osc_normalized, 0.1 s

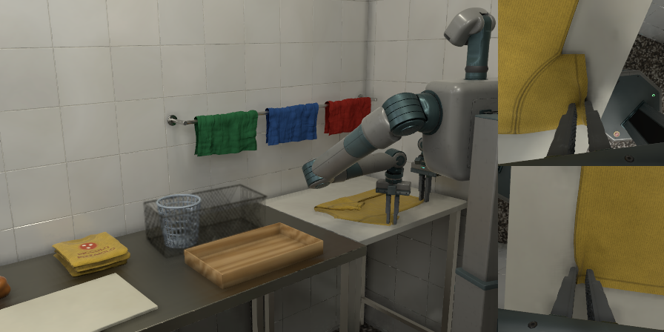R 616 -277 14, 1 0 -100, 95 32 1, 16. L 419 25 14, 1 0 -100, -67 -74 0, 16. Base. Camera -1190 1127 710, 93 -29 -24, -30 -95 -2

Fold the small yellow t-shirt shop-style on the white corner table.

[0.009, 0.003, 0.000, 0.000, 0.000, 0.000, 0.81, 0.004, 0.001, 0.000, -0.002, 0.014, 0.001, 0.82, 0.000, 0.000, 0.000]
